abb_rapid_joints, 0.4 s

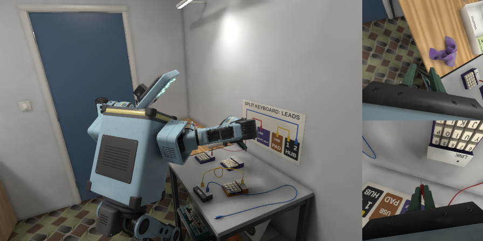R joints 133 65 -120 109 54 -85 68, 529 -479 133, 30 -55 -78, 39 82 -43, 9. L joints 148 55 -117 144 -108 71 -72, 413 205 192, 45 -6 -89, 25 -95 19, 34. Torso joints 400. Base. Camera -697 -711 738, 82 48 -31, 48 -88 -7
T_ROB_R: MoveAbsJ [133.3,64.7,-119.9,109.3,53.7,-85.3,68.1], vmax, fine, tool0;
T_ROB_R: g_MoveTo 8.8;
T_ROB_L: MoveAbsJ [148.2,55.1,-117.3,143.6,-108.3,70.8,-71.7], vmax, fine, tool0;
T_ROB_L: g_MoveTo 33.9;
Set_torso [399.8];
Set_base [0.0,0.0,0.0];

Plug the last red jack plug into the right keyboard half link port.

T_ROB_R: MoveAbsJ [124.4,61.2,-119.1,118.3,33.1,-84.1,108.1], vmax, fine, tool0;
T_ROB_R: g_MoveTo 0.0;
T_ROB_L: MoveAbsJ [148.2,55.1,-117.3,143.6,-108.3,70.8,-71.6], vmax, fine, tool0;
